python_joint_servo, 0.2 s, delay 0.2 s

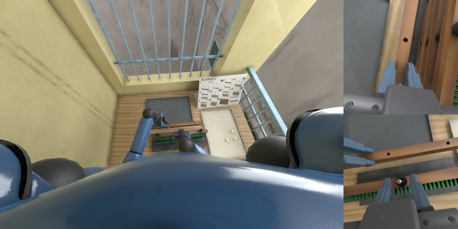R joints -50 -29 131 -25 -81 50, 314 -81 255, 55 0 -84, 0 -100 0, 35. L joints -21 -3 102 24 -90 -68, 397 -1 199, 0 -43 -90, -100 1 0, 21. Torso joints 843. Base. Camera 93 -6 988, 44 -4 -90, -10 -100 0
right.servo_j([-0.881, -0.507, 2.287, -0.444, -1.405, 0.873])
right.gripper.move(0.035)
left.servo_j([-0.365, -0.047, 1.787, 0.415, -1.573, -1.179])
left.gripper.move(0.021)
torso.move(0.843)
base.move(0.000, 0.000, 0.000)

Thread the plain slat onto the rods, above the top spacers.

right.servo_j([-0.618, -0.418, 2.487, -0.271, -1.699, 0.579])
right.gripper.move(0.038)
left.servo_j([-0.362, -0.047, 1.787, 0.419, -1.573, -1.181])
left.gripper.move(0.000)
